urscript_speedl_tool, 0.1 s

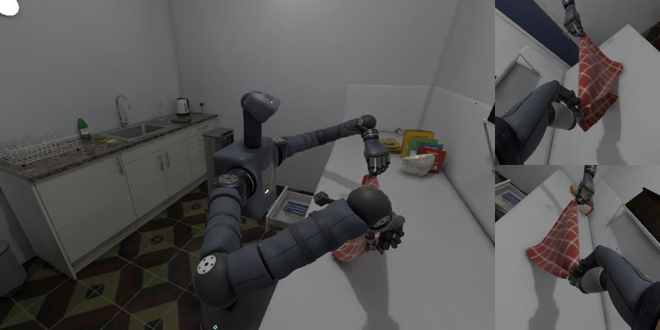R 313 412 434, 21 98 4, 65 -17 74, 0, tips 15 38 125, 22 52 126, 1 52 127, -12 47 121, -28 48 110. L 509 411 828, 11 98 -19, 14 17 97, 0, tips 18 -44 122, 22 -58 126, 4 -56 125, -13 -50 122, -28 -52 109. Base. Camera 1525, -1 41 91, 100 1 0

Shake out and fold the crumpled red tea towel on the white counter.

speedl(in_tool([-0.074, 0.011, 0.102, -0.05, 0.01, 0.15]), a=5) # right
rq_move(255) # right
set_thumb([0.000, 0.000, 0.000]) # right
set_index([0.000, 0.000, 0.000]) # right
set_middle([0.000, 0.000, 0.000]) # right
set_ring([0.000, 0.000, 0.000]) # right
set_little([0.000, 0.000, 0.000]) # right
speedl(in_tool([-0.077, -0.020, 0.105, 0.00, 0.00, 0.00]), a=5) # left
rq_move(255) # left
set_thumb([0.000, 0.000, 0.000]) # left
set_index([0.000, 0.000, 0.000]) # left
set_middle([0.000, 0.000, 0.000]) # left
set_ring([0.000, 0.000, 0.000]) # left
set_little([0.000, 0.000, 0.000]) # left
set_base([0.000, 0.000, 0.00])
